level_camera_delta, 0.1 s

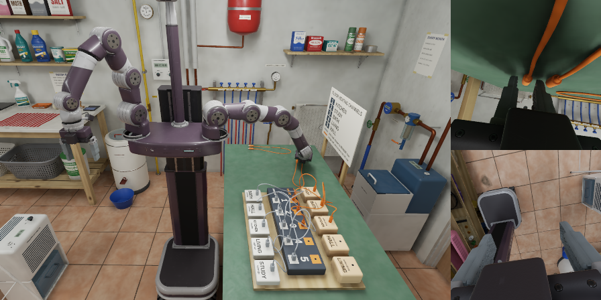R -554 505 850, 0 100 0, -100 0 0, 94. L 495 800 1345, 26 66 71, -94 1 34, 24. Base. Camera 823, 1 48 88, 100 -1 0

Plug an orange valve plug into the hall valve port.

R500500500 L501504500500500500496
